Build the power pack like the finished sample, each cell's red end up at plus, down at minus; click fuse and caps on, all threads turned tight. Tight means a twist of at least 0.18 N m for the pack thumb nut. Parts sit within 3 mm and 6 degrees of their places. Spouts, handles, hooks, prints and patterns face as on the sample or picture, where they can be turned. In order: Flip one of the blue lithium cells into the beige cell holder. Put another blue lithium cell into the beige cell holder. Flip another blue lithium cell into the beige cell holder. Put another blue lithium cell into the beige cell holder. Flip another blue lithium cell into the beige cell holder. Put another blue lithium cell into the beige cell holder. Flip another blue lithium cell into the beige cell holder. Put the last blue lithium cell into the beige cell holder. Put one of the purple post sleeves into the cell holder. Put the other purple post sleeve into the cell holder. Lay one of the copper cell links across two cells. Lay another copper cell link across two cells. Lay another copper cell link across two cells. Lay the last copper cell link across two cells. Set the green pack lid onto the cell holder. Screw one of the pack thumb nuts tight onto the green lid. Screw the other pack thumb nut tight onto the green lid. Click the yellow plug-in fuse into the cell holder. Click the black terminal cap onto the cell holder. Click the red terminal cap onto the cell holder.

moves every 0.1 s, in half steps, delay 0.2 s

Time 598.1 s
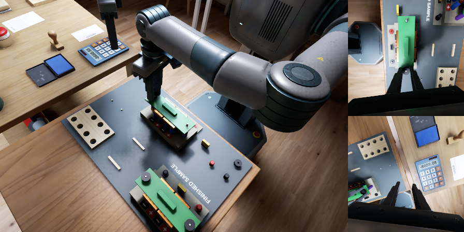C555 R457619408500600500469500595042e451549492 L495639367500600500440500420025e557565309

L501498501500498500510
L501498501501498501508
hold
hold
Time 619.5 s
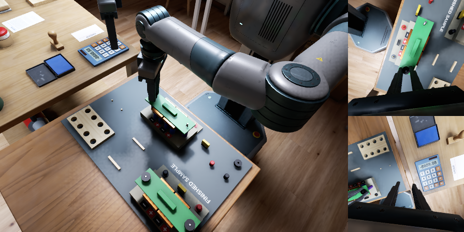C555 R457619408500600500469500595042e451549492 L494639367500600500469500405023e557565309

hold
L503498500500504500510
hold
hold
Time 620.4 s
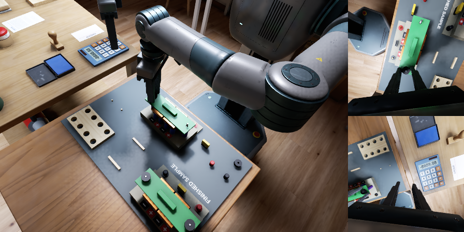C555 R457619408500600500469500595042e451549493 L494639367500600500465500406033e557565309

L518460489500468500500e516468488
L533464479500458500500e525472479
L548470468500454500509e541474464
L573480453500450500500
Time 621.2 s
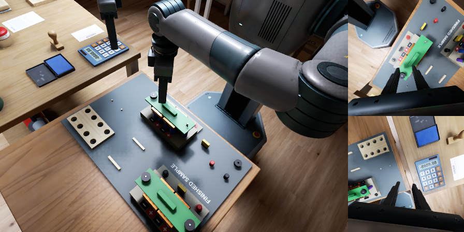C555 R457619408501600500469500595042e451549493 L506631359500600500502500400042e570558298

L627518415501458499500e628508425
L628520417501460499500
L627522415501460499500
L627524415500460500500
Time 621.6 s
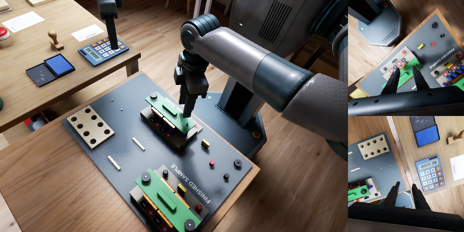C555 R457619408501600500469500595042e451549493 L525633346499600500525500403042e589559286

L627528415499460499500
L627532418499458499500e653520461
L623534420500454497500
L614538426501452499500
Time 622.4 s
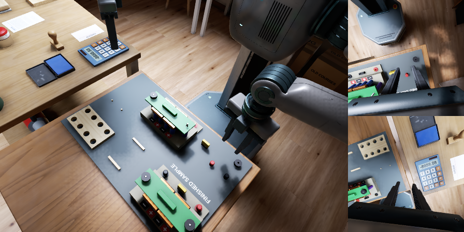C555 R457619408500600500469500595042e451549493 L561643321499600500567501425042e634567275

L526552483499474499500
L515548492
L508536497e503518500
L503524500e499508499
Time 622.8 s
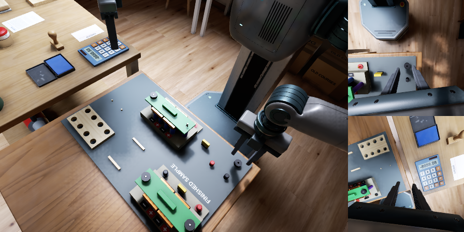C555 R457619408500600500469500595042e451549493 L567651317500600500580500440042e641572275

hold
L501506501
hold
hold
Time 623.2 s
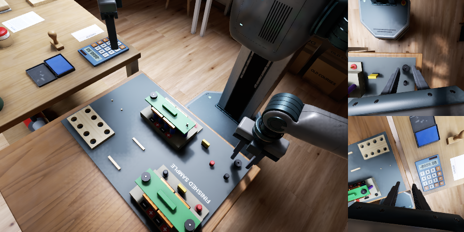C555 R457619408500600500469500595042e451549493 L568656317500600500581500441042e640573275

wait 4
L499500501
hold
hold
hold
L501498501
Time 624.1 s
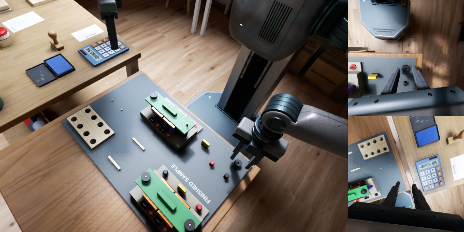C555 R457619408500600500469500595042e451549493 L568656317500600500581500441042e640573275

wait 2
L500506503
L500514503
L500524503
L500528503
L500524500
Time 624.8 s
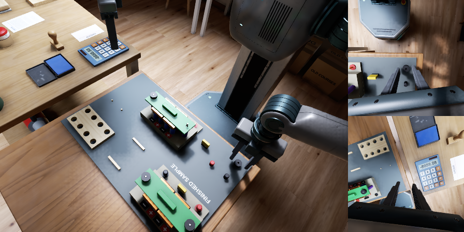C555 R457619408500600500469500595042e451549493 L567658317500600500581500441042e640574275

L500518500
hold
hold
hold
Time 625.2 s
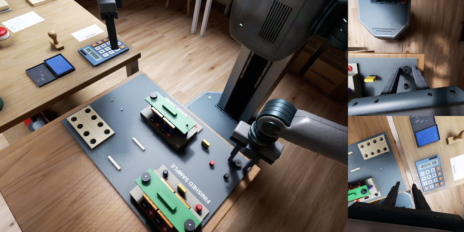C555 R457619408500600500469500595042e451549493 L567661317500600500581500441042e639576275

L501500501
L501500501500500500460
L501500501500500500460
L501498501500500500475
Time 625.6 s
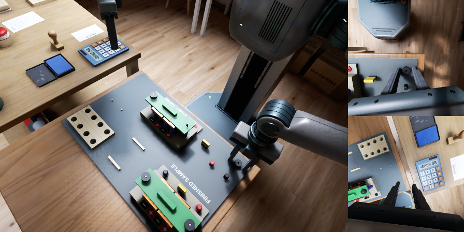C555 R457619408500600500469500595042e451549493 L567662317500600500581500441025e639576275

hold
L501494501500498500500
L500488500500492500500
L499482501500482500500
L497482503500470500500
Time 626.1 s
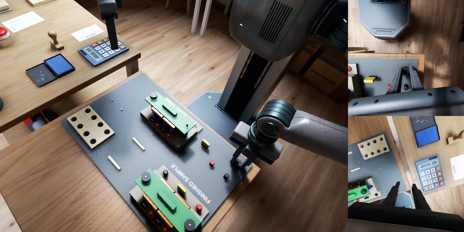C555 R457619408500600500469500595042e451549493 L567661317500600500581500442024e639576275

L495480506500460500500
L489480509500454500500
L482478511499450501500e477488498
L475474512499448501500
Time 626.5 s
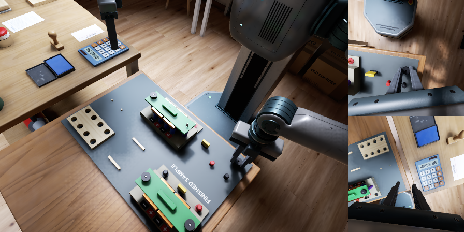C555 R457619408500600500469500595042e451549493 L566658317500600500591500458024e638575275

L468470517500446500500
L460466520501446501500
L453462525501446501500
L447460528501446501500
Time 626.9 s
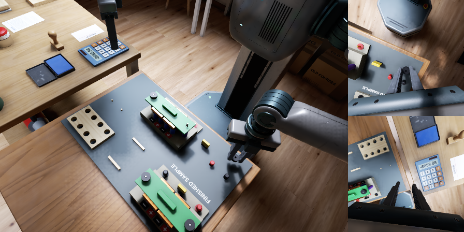C555 R457619408500600500469500595042e451549493 L562654319500600500599500485024e633573275

L442456531500446500500
L436454534500446500500
L432452535500446500500
L431452537500446500500e417472513
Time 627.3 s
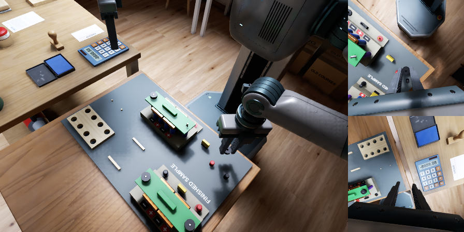C555 R457619408500600500469500595042e451549493 L553648324500600500599500514024e622571276

L431452537500446500500e416468518
L431452537500446503500
L429454536500446503500
L434456534500446503500
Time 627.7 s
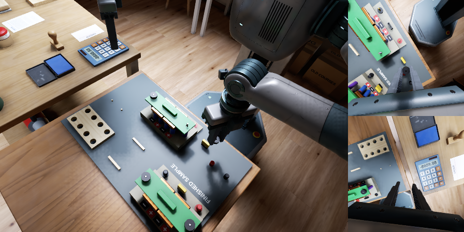C555 R457619408500600500469500595042e451549493 L542641329500600500591500541024e610566278

L438460532500446500500
L443462529500446500500
L449468526500446500500
L456474525500446500500
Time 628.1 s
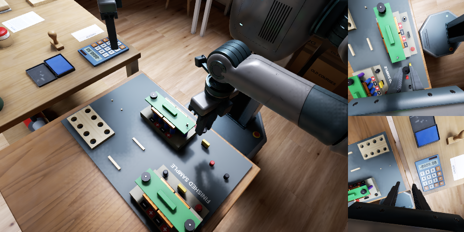C555 R457619408500600500469500595042e451549493 L532635334500600500575500566024e599562282

L463480520500446503500
L471488517500446503500
L478492512500450503500e474490514
L486498509500456500500e479494511
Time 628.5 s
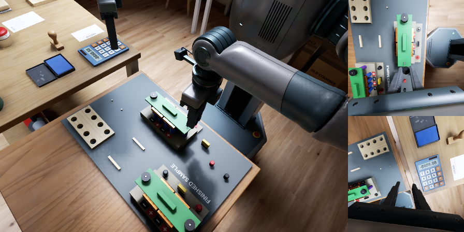C555 R457619408500600500469500595042e451549493 L525631338500600500553500585024e592560285

L492502506500468500500e485498508
L497510503500480500500e490504505
L499512501500490500500
hold
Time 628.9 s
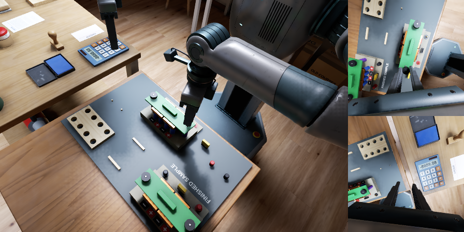C555 R457619408500600500469500595042e451549493 L523632339500600500535500594024e589559286

L500506500
hold
hold
hold
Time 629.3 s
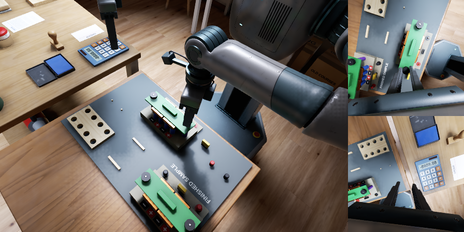C555 R457619408500600500469500595042e451549493 L522633339500600500534500594024e589560286

hold
hold
hold
hold
L504498498
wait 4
L503506500
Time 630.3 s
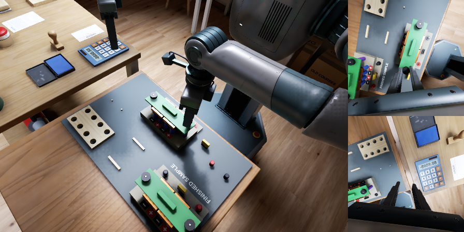C555 R457619408500600500469500595042e451549493 L523633339500600500534500594024e589560286

L503512500
L503518500
L503520500
hold
L503508500
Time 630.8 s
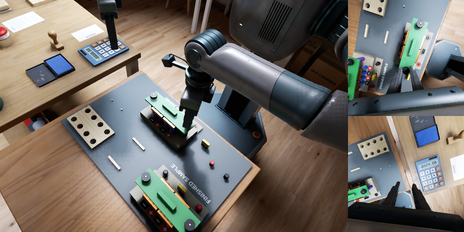C555 R457619408500600500469500595042e451549493 L523636339500600500534500594024e589561286

hold
hold
hold
L503504500500498500500
L503508500
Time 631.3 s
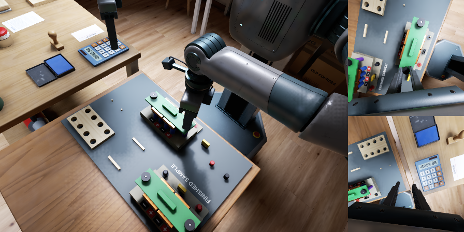C555 R457619408500600500469500595042e451549493 L523637339500600500534500594024e589562286

L503510500
L503508500500506500500
L503506500500542500500
L503502500500582500500
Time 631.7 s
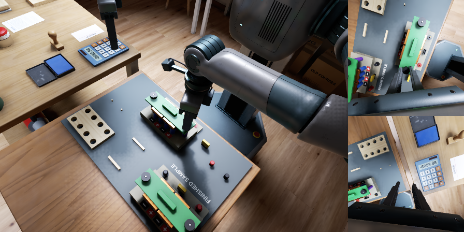C555 R457619408500600500469500595042e451549493 L523638339500600500533500594024e589563286

L503502500500616500500
L503502500500632500500e501504499
L503502500500640500500
L503502500500642500500
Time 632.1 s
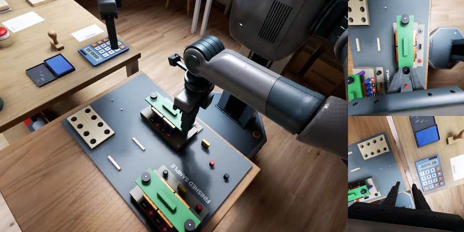C555 R457619408500600500469500595042e451549493 L523638339500600500574500567024e589564286

L503502500500642500500
L503502500500642500500
L503502500500642500500
L503500500500642500500e501504499
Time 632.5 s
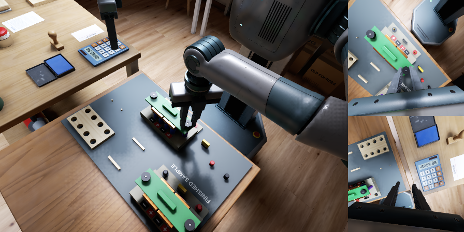C555 R457619408500600500469500595042e451549493 L523638339500600500600500500024e589565286

L503500500500642500500
L503500500500642500500
L503500500500642500500
L503500500500642500500
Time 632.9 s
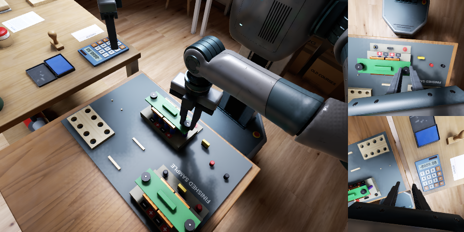C555 R457619408500600500469500595042e451549493 L523638339500600500573500432024e589565286

L503500500500642500500e501504499
L503500500500642500500
L503500500500642500500
L503500500500634500500
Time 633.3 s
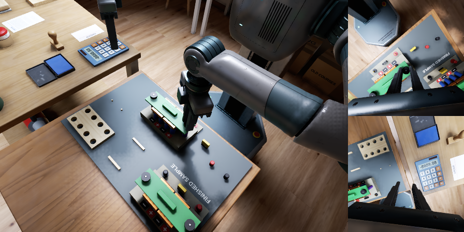C555 R457619408500600500469500595042e451549493 L523638339500600500506500400024e589566286

L503500500500600500500
hold
hold
hold
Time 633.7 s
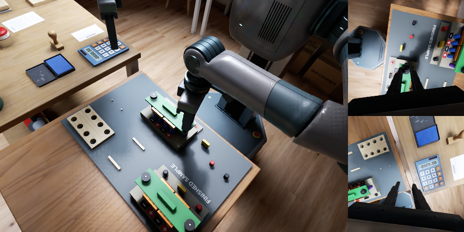C555 R457619408500600500469500595042e451549493 L523638339500600500450500413024e589567286

hold
hold
L503500500500500500510
L503500500500500500509
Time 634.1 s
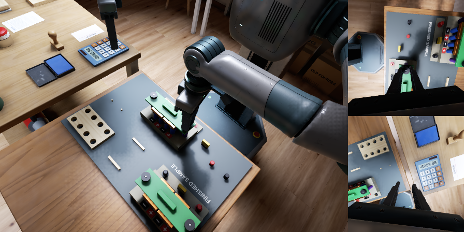C555 R457619408500600500469500595042e451549493 L523638339500600500446500416024e589567286

hold
hold
L501498501500492500500
L501498501500452500500
L503498500500408500500e500494500
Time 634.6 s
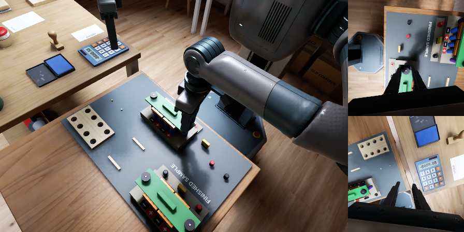C555 R457619408500600500469500595042e451549493 L523639338500600500446500416033e589567286

L503498500500372500500
L501498499499354501500
L503498500500346500500
L503498500500344500500e500498500
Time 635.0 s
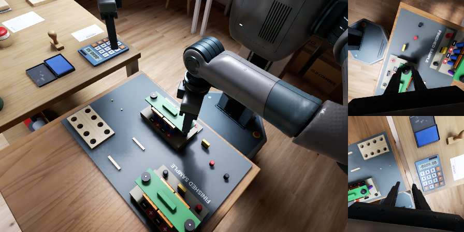C555 R457619408500600500469500595042e451549493 L523639338500600500489500401033e589566286

L503498500501342501500
L503498500500342500500
L503498500500342500500e500496500
L503498500500344500500
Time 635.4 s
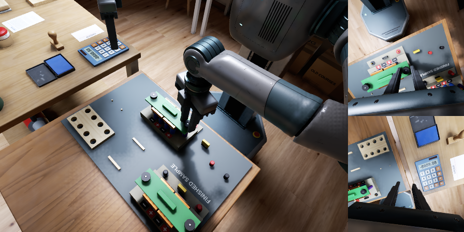C555 R457619408500600500469500595042e451549493 L523638338500600500566500425033e589566286

L503498500500344500500
L503498500500344500500e499492501
L503498500500342500500
L501498501500342500500
